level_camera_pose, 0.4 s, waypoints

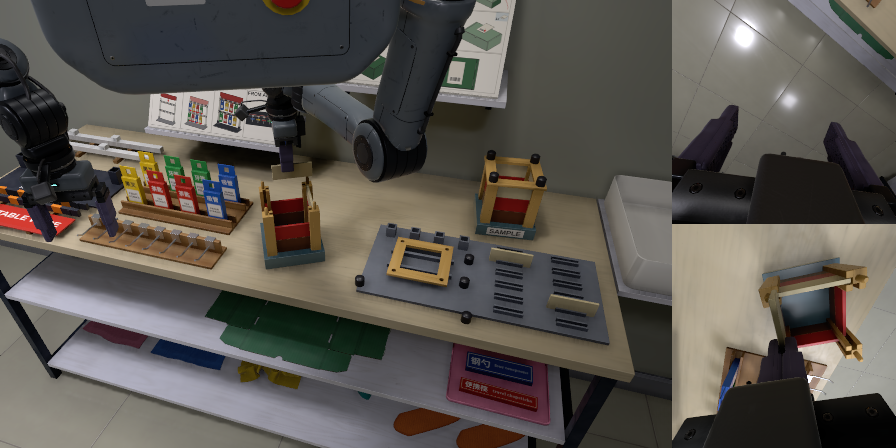R -119 562 954, 0 100 0, 18 0 -98, 5. L -447 505 645, 0 100 0, 99 0 12, 94. Base. Camera 1555, -1 61 79, 100 1 0
R470640489500600500518500402005 L388626411500600500599500512094 B500500500

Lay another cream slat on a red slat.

R466642489499600500519500402000 L389626411500600500599500512094
